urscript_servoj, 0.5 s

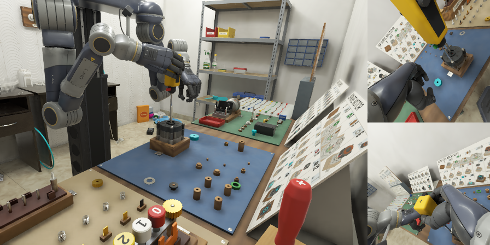R joints 27 2 -36 137 47 -77 48, 345 24 292, -9 93 -36, 100 9 0, 36, tips 15 21 124, 20 71 125, 4 72 125, -12 72 122, -28 69 109. L joints 81 17 -93 138 21 -98 3, 340 131 143, 0 0 -100, -90 43 0, 9, tips 17 -30 106, 18 -65 108, 6 -43 74, -10 -40 66, -21 -39 59. Torso joints 619. Base. Camera 764 -585 332, -49 82 -32, 85 53 6
servoj([0.4745, 0.0421, -0.6347, 2.3938, 0.8186, -1.3472, 0.8449]) # right
rq_move(160) # right
set_thumb([0.015, 0.021, 0.124]) # right
set_index([0.020, 0.071, 0.125]) # right
set_middle([0.004, 0.072, 0.125]) # right
set_ring([-0.012, 0.072, 0.122]) # right
set_little([-0.028, 0.069, 0.109]) # right
servoj([1.4102, 0.2983, -1.6302, 2.4155, 0.3743, -1.7078, 0.0590]) # left
rq_move(230) # left
set_thumb([0.017, -0.030, 0.106]) # left
set_index([0.018, -0.065, 0.108]) # left
set_middle([0.006, -0.043, 0.074]) # left
set_ring([-0.010, -0.040, 0.066]) # left
set_little([-0.021, -0.039, 0.059]) # left
set_torso([0.619])
set_base([0.000, 0.000, 0.0000])

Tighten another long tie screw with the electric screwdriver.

servoj([0.4818, -0.0009, -0.6266, 2.3835, 0.8260, -1.3381, 0.7901]) # right
rq_move(200) # right
set_thumb([0.018, 0.059, 0.110]) # right
set_index([0.020, 0.049, 0.118]) # right
set_middle([0.004, 0.060, 0.121]) # right
set_ring([-0.012, 0.066, 0.121]) # right
set_little([-0.027, 0.068, 0.109]) # right
servoj([1.4119, 0.2984, -1.6323, 2.4154, 0.3739, -1.7072, 0.0590]) # left
rq_move(231) # left
set_index([0.017, -0.064, 0.108]) # left
set_middle([0.006, -0.044, 0.074]) # left
set_ring([-0.010, -0.040, 0.065]) # left
set_little([-0.021, -0.039, 0.060]) # left
